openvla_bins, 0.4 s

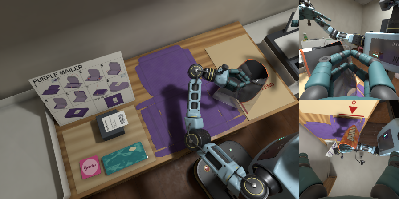R 652 -244 828, -72 58 39, 48 81 -33, 112, tips 18 -94 114, 19 92 114, -19 93 114, -19 -93 114. L 420 -77 876, 97 22 -12, -25 90 -37, 0, tips 18 10 130, 19 -4 128, -19 -9 130, -19 6 128. Base. Camera 1030, 0 -38 -93

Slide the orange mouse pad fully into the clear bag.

121 108 194 173 193 93 255 128 128 128 128 128 128 128 128 128 128 128 128 164 121 151 131 120 140 0 128 128 128 128 128 128 128 128 128 128 128 128 128 128 128
